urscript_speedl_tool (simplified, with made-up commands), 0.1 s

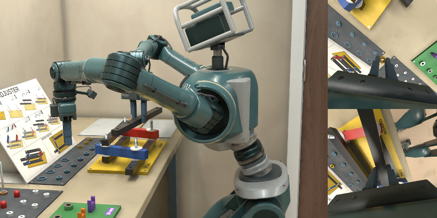R -95 376 1590, 0 100 0, 92 0 -39, 25. L -297 380 1349, 0 100 0, 31 0 -95, 16. Base. Camera 516, 0 21 98, 100 2 0

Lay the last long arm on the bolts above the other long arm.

right: speedl(in_tool([-0.154, 0.075, 0.008, -0.04, 0.01, -0.58]), a=5)
right: rq_move(226)
left: speedl(in_tool([0.000, 0.000, 0.000, 0.00, 0.00, 0.00]), a=5)
left: rq_move(239)
set_base([0.000, 0.000, 0.00])
